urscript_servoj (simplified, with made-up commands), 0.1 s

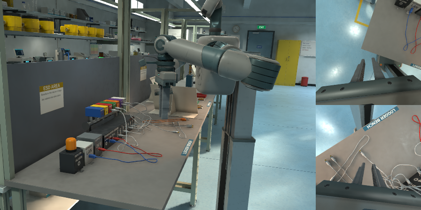R joints 58 95 -94 132 84 -60 -86, 265 -427 949, -14 25 -96, 86 50 0, 27. L joints 128 99 -116 134 -86 102 -132, 334 496 1149, 0 0 -100, 20 -98 0, 27. Torso joints 852. Base. Camera 392 1532 1405, -3 -98 -21, -100 3 4
right: servoj([1.0110, 1.6498, -1.6414, 2.3026, 1.4736, -1.0416, -1.4994])
right: rq_move(202)
left: servoj([2.2364, 1.7241, -2.0217, 2.3402, -1.4952, 1.7866, -2.2975])
left: rq_move(202)
set_torso([0.852])
set_base([0.000, 0.000, 0.0000])

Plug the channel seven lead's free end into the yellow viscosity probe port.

right: servoj([0.9764, 1.5870, -1.6435, 2.3283, 1.4162, -1.1160, -1.7190])
set_base([0.000, 0.000, 0.0002])
